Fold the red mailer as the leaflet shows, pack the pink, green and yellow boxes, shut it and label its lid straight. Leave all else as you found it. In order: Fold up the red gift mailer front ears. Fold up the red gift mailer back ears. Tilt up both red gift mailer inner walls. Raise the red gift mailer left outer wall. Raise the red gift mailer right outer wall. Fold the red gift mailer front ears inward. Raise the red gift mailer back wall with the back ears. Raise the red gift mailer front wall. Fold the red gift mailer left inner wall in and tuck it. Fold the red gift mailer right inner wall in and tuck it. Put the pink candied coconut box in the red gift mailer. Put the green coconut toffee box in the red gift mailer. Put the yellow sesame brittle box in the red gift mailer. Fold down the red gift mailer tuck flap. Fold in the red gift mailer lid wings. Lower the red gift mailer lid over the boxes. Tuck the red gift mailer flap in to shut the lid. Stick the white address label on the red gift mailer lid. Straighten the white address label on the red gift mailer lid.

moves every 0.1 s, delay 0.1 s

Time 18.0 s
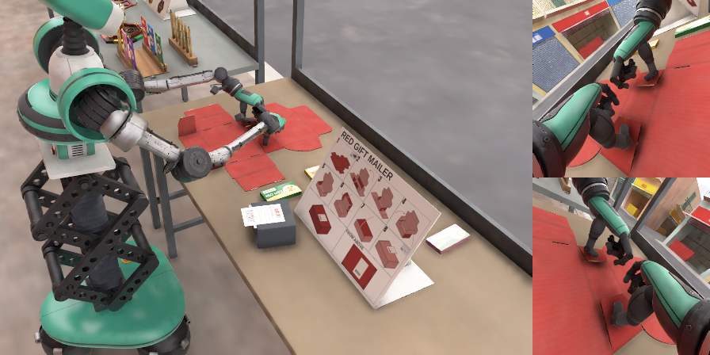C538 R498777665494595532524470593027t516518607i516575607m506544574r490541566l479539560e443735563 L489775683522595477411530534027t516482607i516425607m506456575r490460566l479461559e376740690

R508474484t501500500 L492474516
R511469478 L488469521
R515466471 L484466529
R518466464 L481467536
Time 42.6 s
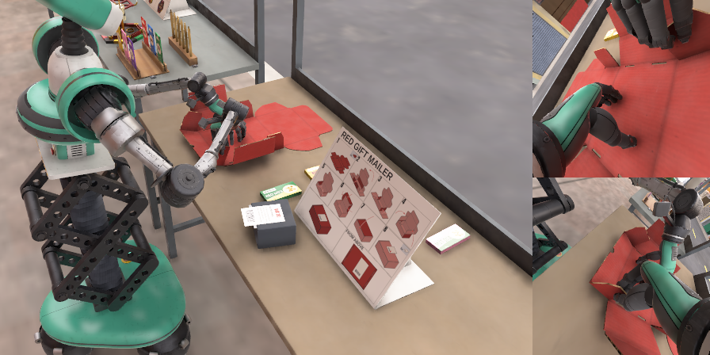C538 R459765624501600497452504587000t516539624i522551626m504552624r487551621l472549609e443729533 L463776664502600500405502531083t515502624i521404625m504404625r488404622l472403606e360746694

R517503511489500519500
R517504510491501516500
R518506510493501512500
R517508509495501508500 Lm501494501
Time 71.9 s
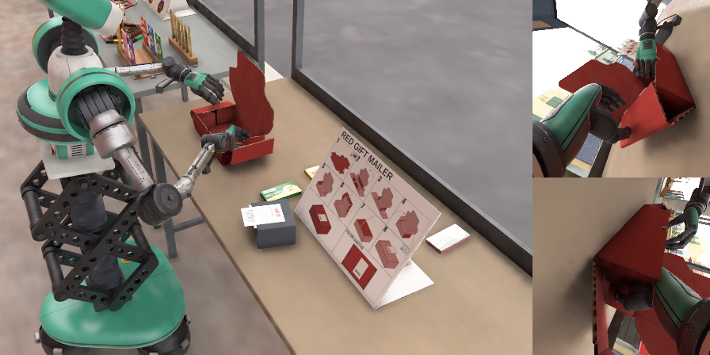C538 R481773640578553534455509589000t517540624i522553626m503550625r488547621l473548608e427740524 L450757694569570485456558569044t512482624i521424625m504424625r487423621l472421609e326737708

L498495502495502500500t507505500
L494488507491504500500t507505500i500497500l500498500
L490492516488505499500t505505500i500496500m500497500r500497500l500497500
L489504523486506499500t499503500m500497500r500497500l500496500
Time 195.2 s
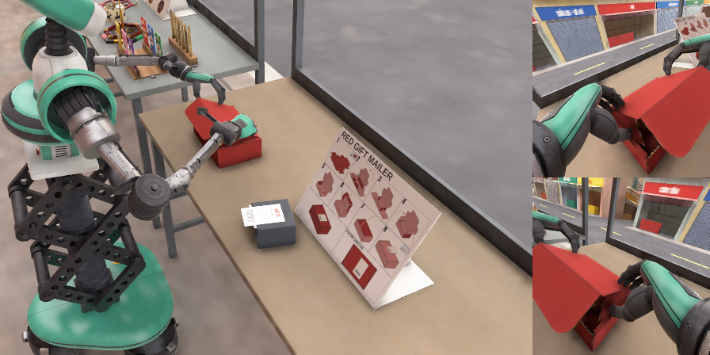C538 R472753631483583553564469570045t515517624i521575625m504577625r487575622l473578609e424724514 L449752681530583453405531495047t514484625i521424625m505421625r488425622l472423609e329726717

Rm500498500 Li500501500
Lr500501500
hold
Rt501502500
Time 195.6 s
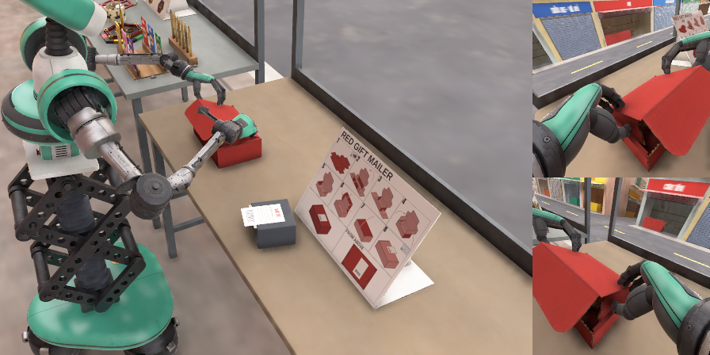C538 R472753630482584552563469571038t514523624i521574625m504578625r487573621l473574610e424724514 L449752681529584453405530496041t514479624i521426625m505420625r488425622l472426609e329726717

R500498500500500499500t501500500i500501500m500498500 L500498500500500499500
R503489498503500495500t501497500i500503500m499500500r500503500l500504500 L500489504502500494500t502500500i500497500m500502500r500498500l500496500
R507479495505502492500t501495500m500499500r500504500 L501479509503498492500t501504500r500497500l500495500
R513474494503508497500t500488500i500508500m500506500r500511500l500510500 L504474514501492497500t501513501i500490501m500494501r500490500l501490500
R517474492500515505500t500488500i500508500m500507500r500510500l500510500 L505473518496485503500t500513500i500491500r500491500
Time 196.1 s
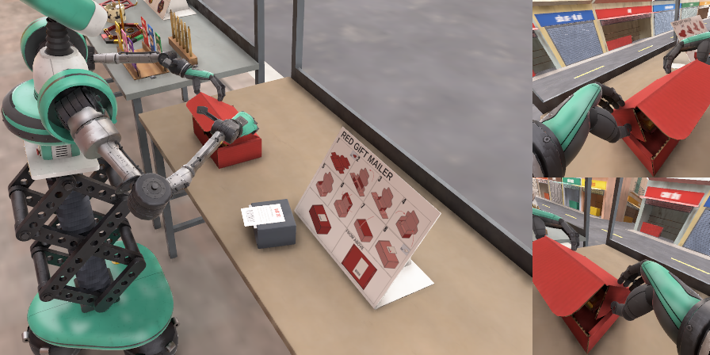C538 R474749630488583555562463569041t515521624i521576625m504577625r487575621l473577610e423723513 L449748682534583455407536496041t515478624i521423625m504422625r488424622l472423610e327725718

R521471484503521509500i500507500r500508500 L500472527492478503500t500509500i500493500
R521473478504521507500t500499500i500501500m500501500r500501500l500501499 L493469531491476501500i500498500l500497500
R517485491499503498500t500501500l500499499 L489464518494484499500
R514498509492484489500t500504500i500496500m500497500r500497500l500499500 L490459503
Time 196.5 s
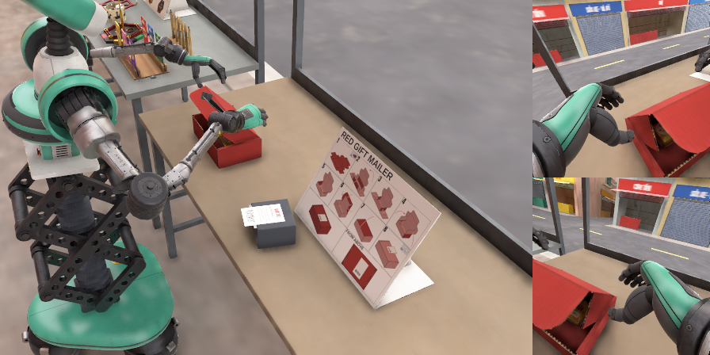C538 R482738624495580560580467550059t515510624i521584625m504584625r487584622l473586610e423720509 L450737693544580459411532468060t515490624i521415625m504416626r488415622l473415609e324722719

R514505519488474485500t500505500i500498500m500499500r500497500l500498500 L493459495
R514506521487472484500t501510500i500496500m500498500r500495500l500495500 L496460491501500501500
R512506521487471484500t500503500i500496500m500496500 L501467481505499503500
R511505520488471484500t500503500i500497500m500498500r500495500l500495500 L506476470508499505500t500501500m500499500l500499500
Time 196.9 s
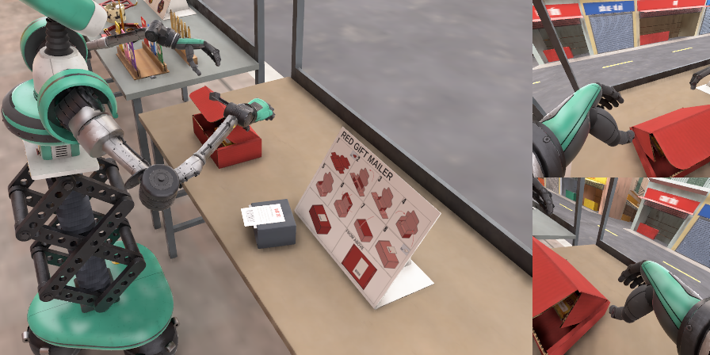C538 R488739629495589546555464575051t515516624i521580625m504582625r487581622l473582609e431720519 L446720692546579460413532463060t515491624i521415626m504416626r488415622l473413610e324718721

R511506520488472484500i500498500m500498500r500498500l500498500 L512487462510498506500
R511506520488472484500t500503500i500495500m500495500r500495500l500495500 L516495459512497507500i500499500r500499500
R511506520487472484500t500503500 L518498458513497507500
R511506520487472483500t500504500i500495500m500495500r500495500l500495500 L518498458513497507500m500499500
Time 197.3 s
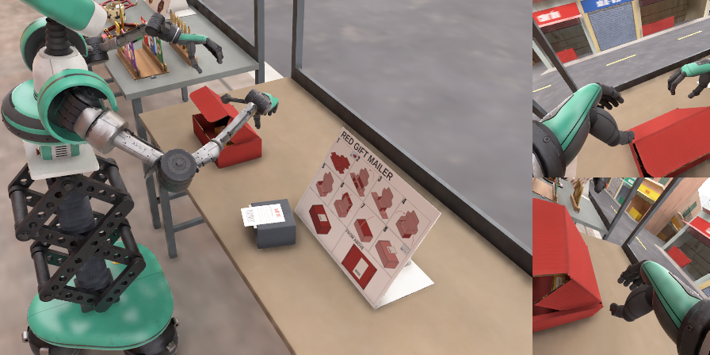C538 R492741636499595531518470594045t515518624i521577625m504579625r487577622l473578609e440719536 L449714681542586470412530464061t515491624i521415626m504415626r488415622l473412610e342720719

R511506520487472483500i500496500m500495500r500496500 L518498458512498507500
R508511521488474485500t500503500i500496500m500495500r500496500l500496500 L517498458512498507500e556488476
R501526526491479488500t500503500m500496500 L517498458512497507500e553484473
R493541528494486491500t500502500m500499500 L518499458513497507500t500501500r500499500l500499500
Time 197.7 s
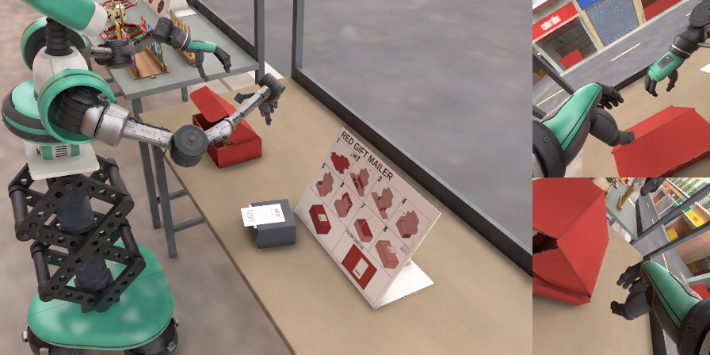C538 R497745644514598513470491595034t515522624i521570625m504571625r487570622l473573609e445712556 L457714662532594490410527466062t515492624i521415626m504415626r488414622l473412610e366718710

R488543519497493495500t500508498i500496499m500498499 L518499457513497507500
R488536507t500501500i500499500m500499500 L515501461512498506500
R489523498t500506499i500497499m500497499 L509510475507499503500
R491511496t500496501i500502500m500501500 L503517491l500499500
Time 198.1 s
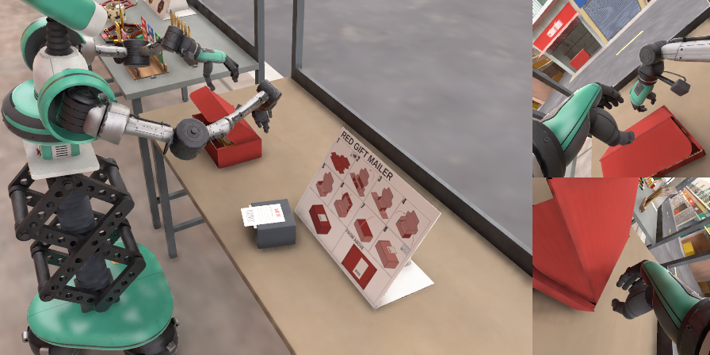C538 R494761652520598510457500590025t515528623i521567625m504568625r487569622l473571609e443716564 L464714646523597508409524466063t515492624i521415626m504414626r488413622l472411609e385711696

R494503498500500500500t500498501m500501501 L500514501
Ri500502501m500501501
hold
R500500499
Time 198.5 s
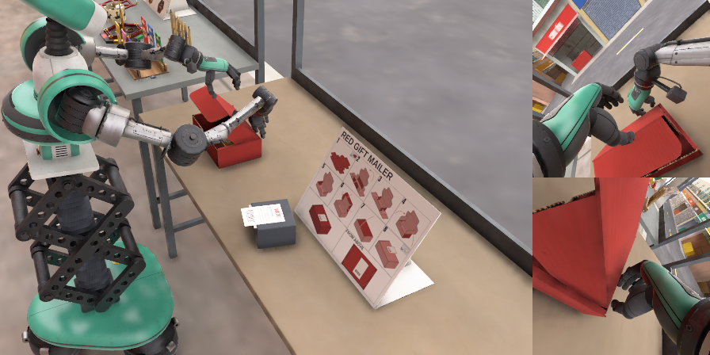C538 R491764651520597510457500590029t515525624i521569625m504569626r487569622l473571609e442718562 L465719644522597510409524467063t515492624i521415626m504414626r488413622l473411609e386713694

hold
hold
hold
hold
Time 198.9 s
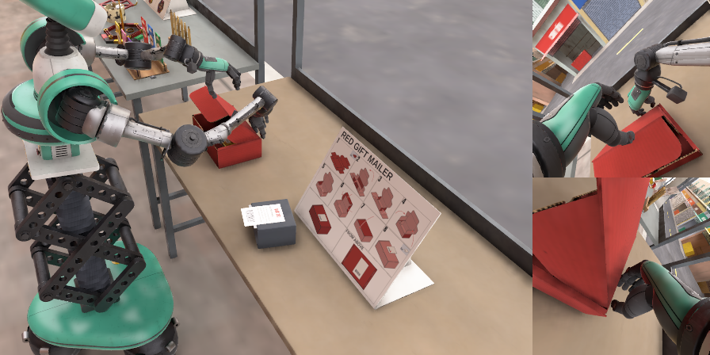C538 R491764651520597510457500590029t515525624i521568625m504569626r487569622l473571609e442718562 L465719644522597510409524467063t515492624i521415626m504414626r488413622l473411609e386713694

hold
L497502498
L485516492500499500500
L474530487e489516503
L478533489502500497500e487516505
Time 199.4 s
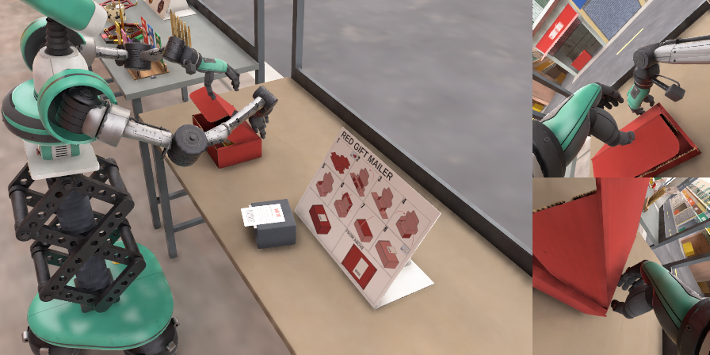C538 R491764651520597510457500590029t515525624i521568625m504569626r487569622l473571609e442718562 L464720643522597510409524466063t515492624i521415626m504414626r488413622l473411609e385715694

L489526495504500493500e489511506
L495519497506500488500
L495514497508500484500
L494512497508500484500
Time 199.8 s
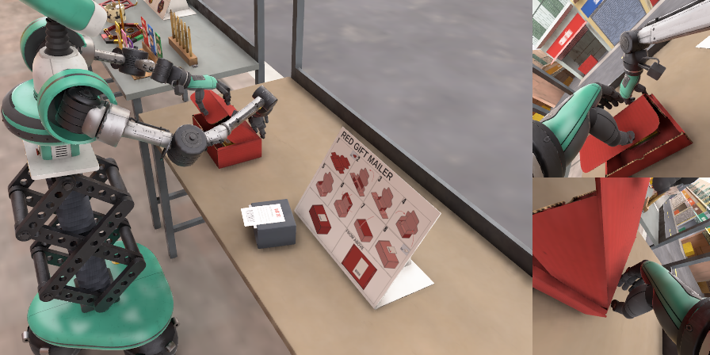C538 R491764651520597510457500590029t515525624i521568625m504569626r487569622l473571609e442718562 L457732640531594515412535467063t515492624i521415626m504414626r488413622l473411609e380720697

L495513498507500486500
L499514500505500491500
L503515502
L508514504498500503500
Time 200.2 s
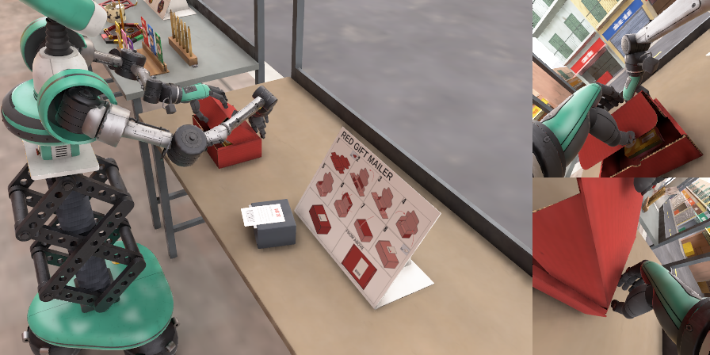C538 R491764651520597510457500590029t515525624i521568625m504569626r487569622l473571609e442718562 L456736639548585523420553471063t515492624i521415626m504414626r488413622l473411609e377723698

L511513505496500507500
L512511506495500510500e502497500
L512510506494500512500
L508505504496500508500t501500501
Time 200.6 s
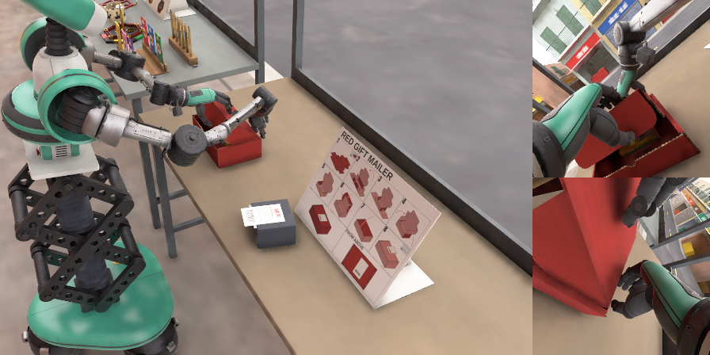C538 R491764651520597510457500590029t515525624i521568625m504569626r487569622l473571609e442718562 L459743641541589520417546469064t515493624i521415626m504414626r488413622l473411609e376724698

L503503502t500499501
hold
hold
L503507502496500509500t500497500
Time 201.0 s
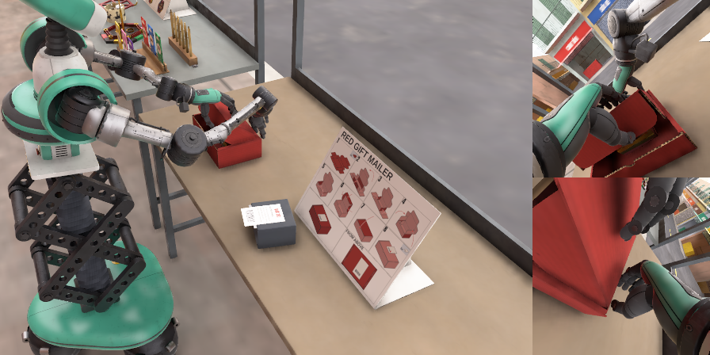C538 R491764651520597510457500590029t515525624i521568625m504569626r487569622l473571609e442718562 L461744642535592517413538468065t515494625i521415626m504414626r488413622l473411609e377723697

L504514502492500516500
L502517501495500509500t500497500
L497517498501500497500t500499500m500501500r500502500l500500499
L494516497503500494500t500492500i500505500m500503500r500506500l500506500
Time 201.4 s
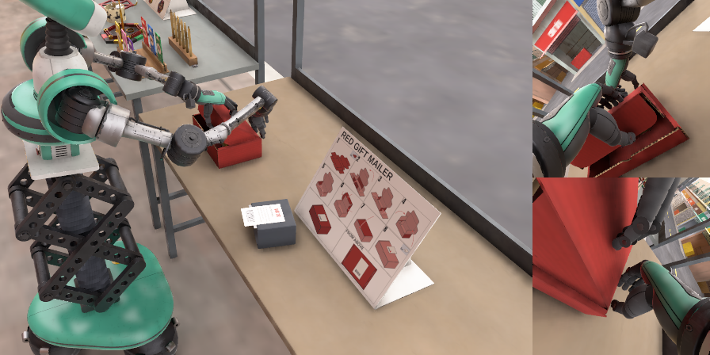C538 R491764651520597510457500590029t515525624i521568625m504569626r487569622l473571609e442718562 L461747642522597511409524466067t515495625i521413625m504414626r488413622l473411609e377724696

L494514499501500499500
L493511507498500506500e495499507
L491509513495500512500
L493507512492500516500m499504499
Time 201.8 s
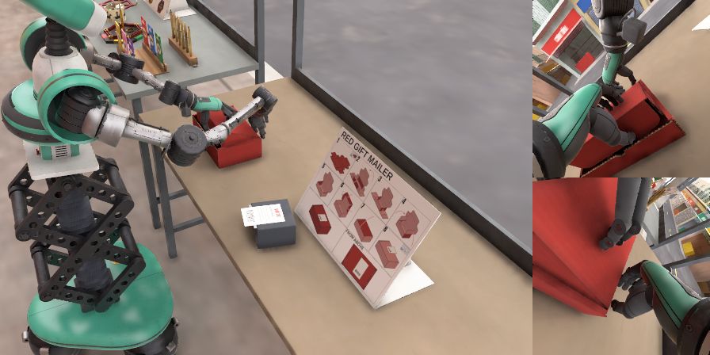C538 R491764651520597510457500590029t515525624i521568625m504569626r487569622l473571609e442718562 L459753642525596512410527466065t515494625i521414625m505413626r488419622l473418610e375726697

L496507506491500518500t500494500m500505499
L498508502492500517500t500492500i500504500r500501500l500501500
L499508500493500515500t500491500i500505500m500505500
L499508500495500511500t500490500i500506500m500505500
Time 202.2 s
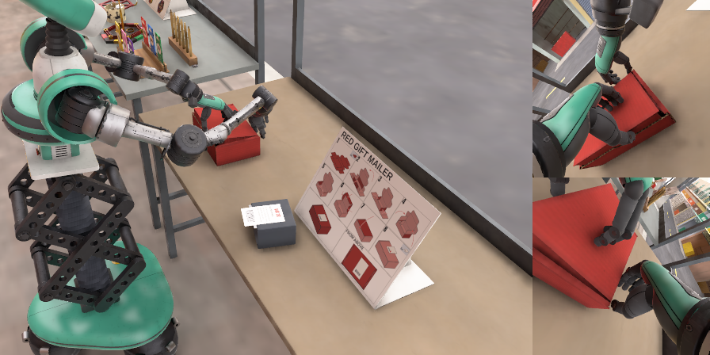C538 R491764651520597510457500590029t515525624i521568625m504569626r487569622l473571609e442718562 L456755644504600501406504465064t515493625i521414625m504413625r488419622l473418609e375725698

L500507500497500507500t500495500i500506500m500504501r500503500l500503500
R502500501 L499505500t500507500i500498500m500497501r500493500l500493500
R505500502 L499503500499500502500i500496500r500493500
L499503500i500495500m500495500
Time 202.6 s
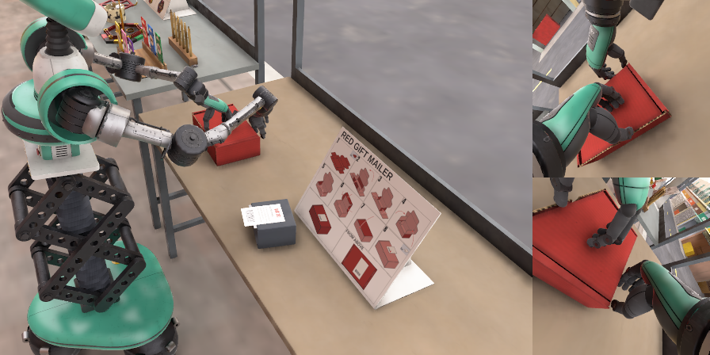C538 R492764651520597510457500590029t515525624i521568625m504569626r487569622l473571609e442718562 L456757644493600497407493465053t515486625i521417625m504418625r488420622l472418610e376725697

Li500496500m500495500
Li500496500
Li500496500m499495500l500499500
R501500501
Rt500496501i500506501m500496498r500499500 Li500495501
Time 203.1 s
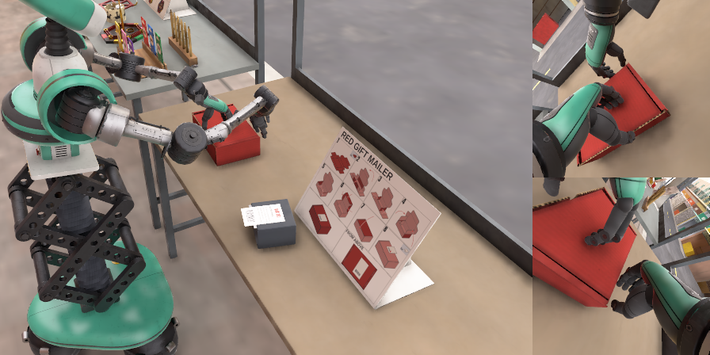C538 R492764652520597510457500590029t515525624i521568625m504569626r487569622l473571609e442717563 L456757644493600496407492465063t515493625i521415625m504415625r488414622l472411609e376725697

Rt499485502i498518502m501483486r501488493l501494499 Li500495500m500497501l500498499
Rt500472501i496526501m501475466r502474476l504480489
Rt500469498i495530497m501481461r502472455l507467468 Li501494500l499498499
Rt501477497m501492465r502483457l505474458 Ll499497499
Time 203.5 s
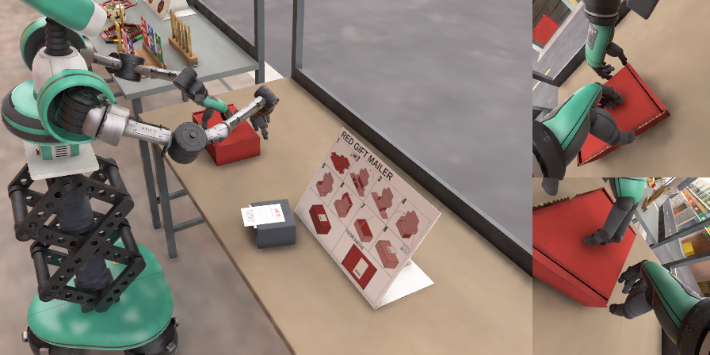C538 R493764652520597510457500590042t514512627i519585628m505552611r488556613l474563607e442717564 L456757644493600496407492465065t515493625i521414625m504412625r488414622l473412610e376725697

Rt500488497m501499481r501496472l501489463 Lm500499501l499497499
Ri499504499m501500491l500499483
Rm500500497r500500497l500502494 Lm500499501
Rr500501496l501501497
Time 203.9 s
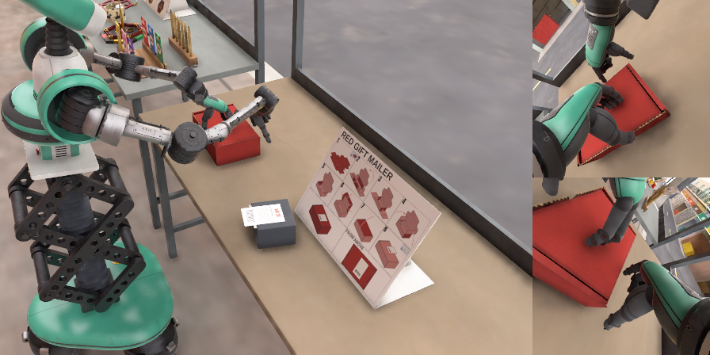C538 R493764652520597510457500590071t515489623i515605624m506544576r490539570l478538563e442717564 L456757644493600496407492465065t515493625i521413626m504413625r488414622l473412610e376725697

Rt500499500m500500499r500500498l501500498 Li500497499m501500501
R501494501500501500500t500503501i500499500r500501497l500500498 L499500503i500498499
R501480505500502500500t500502501i500497501 L496490509500502501500
R502465504500503500500t500504501i500496501 L493478515500503501500i500502500e495489514
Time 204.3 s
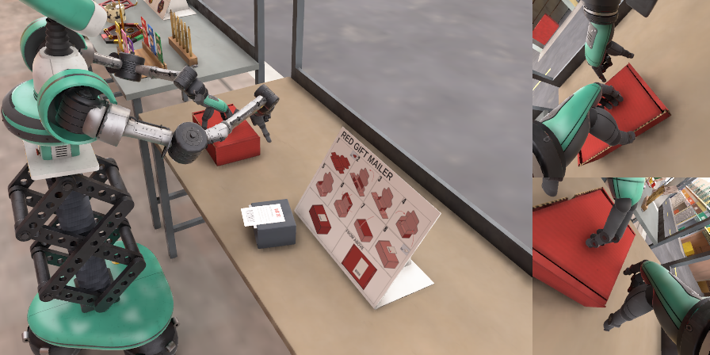C538 R493764652520597510458500591071t515488623i515605624m506544575r490540567l479539560e443717564 L456757644493600496407492465066t515493625i521411625m505413626r488414622l473412610e376725697

R503455498t500503501i500492502 L492464517i500503501m499501500e497484515
R505460492500504500500t500508502i500487503m500500498r500500498l500500499 L491466525500502500500t500497499i500506500m499504499r500503500l500502500e491485519
R508477490501511502500t500504500i500496500m500499500r499500500l501500500 L490479540501506499500t500496500i500503500m499501499l500502500
R510492491502517504500t500504501i500497501m500500499r500500499e502498485 L488494554501511499500t500499500i500501500m500502499r500501500l500500499
